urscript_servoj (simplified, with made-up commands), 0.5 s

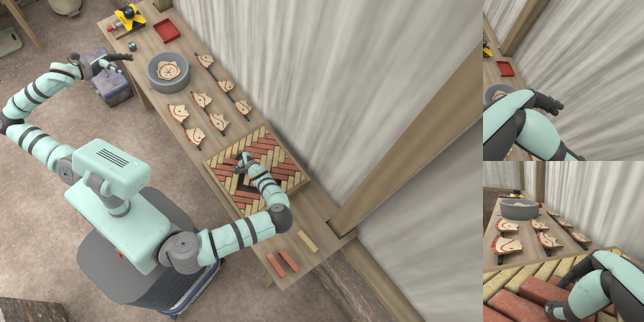R joints 84 50 -109 93 -14 7 145, 486 -54 880, -29 52 -80, 87 50 0, 12, tips 13 21 105, 13 53 106, 6 37 53. L joints -36 85 77 130 114 -56 136, 377 333 1322, 56 -82 -10, -74 -55 38, 81, tips 13 10 103, 18 -89 104, 3 -89 105. Torso joints 280. Base. Camera 20 -487 2343, 30 26 -92, 65 -76 0
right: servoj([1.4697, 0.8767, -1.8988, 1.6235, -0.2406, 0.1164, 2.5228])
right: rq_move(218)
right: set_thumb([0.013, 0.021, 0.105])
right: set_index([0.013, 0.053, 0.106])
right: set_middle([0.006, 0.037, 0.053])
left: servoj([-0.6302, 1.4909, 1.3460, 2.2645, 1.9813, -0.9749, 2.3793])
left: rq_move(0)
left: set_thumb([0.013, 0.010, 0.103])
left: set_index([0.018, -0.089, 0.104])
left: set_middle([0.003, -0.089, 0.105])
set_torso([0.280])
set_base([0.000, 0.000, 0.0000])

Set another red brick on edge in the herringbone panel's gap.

right: servoj([1.4703, 0.8797, -1.8994, 1.6270, -0.2405, 0.1151, 2.5226])
right: rq_move(209)
right: set_thumb([0.013, 0.018, 0.105])
right: set_index([0.013, 0.056, 0.106])
right: set_middle([0.005, 0.037, 0.053])
